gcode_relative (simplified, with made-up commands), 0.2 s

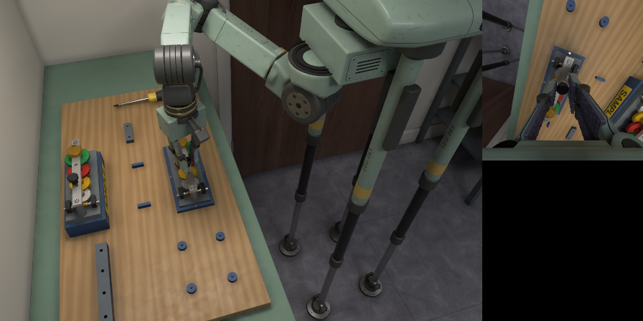R 549 58 135, 0 0 -100, 95 30 0, 20. Base. Camera 634 658 791, -22 -63 -74, -95 33 1

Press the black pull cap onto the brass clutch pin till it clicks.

G91 G1 X-0.3 Y-0.1 Z-0.6 A0.0 B0.0 C0.0 S9.5
